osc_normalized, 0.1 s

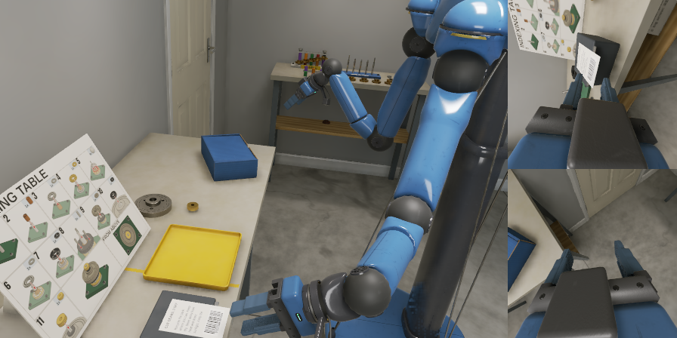R 479 -380 162, 59 -29 -76, -44 -90 0, 80. L 491 713 100, 88 0 -47, -47 0 -88, 36. Base. Camera 428 1234 666, 11 -88 -45, -99 -15 6

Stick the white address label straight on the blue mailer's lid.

[0.000, 0.000, 0.000, 0.000, 0.000, 0.000, -0.70, 0.056, 0.000, -0.024, 0.000, 0.000, 0.000, 0.31, 0.000, 0.000, 0.000]
